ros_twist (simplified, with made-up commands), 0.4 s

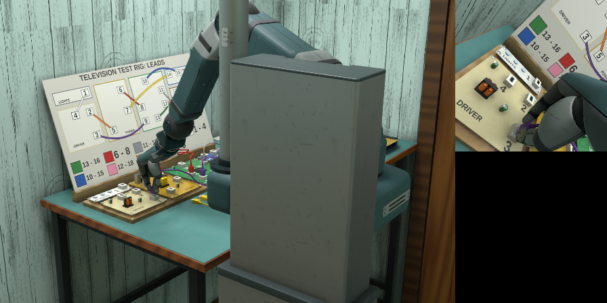R 187 647 57, 11 2 -99, 7 100 3, 2, tips 13 34 124, 16 58 125, 6 45 63. Base. Camera -968 -538 698, 74 59 -31, 62 -78 0

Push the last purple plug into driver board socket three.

twist: {linear: {x: -0.002, y: -0.001, z: -0.005}, angular: {x: 0.01, y: -0.05, z: 0.06}}
gripper: {position: 0.000}
thumb: {thumb_x: -0.002, thumb_y: 0.005, thumb_z: -0.002}
index: {index_x: 0.000, index_y: -0.003, index_z: -0.002}
middle: {middle_x: 0.000, middle_y: 0.000, middle_z: 0.000}
cmd_vel: {linear: {x: 0.000, y: 0.000}, angular: {z: 0.000}}
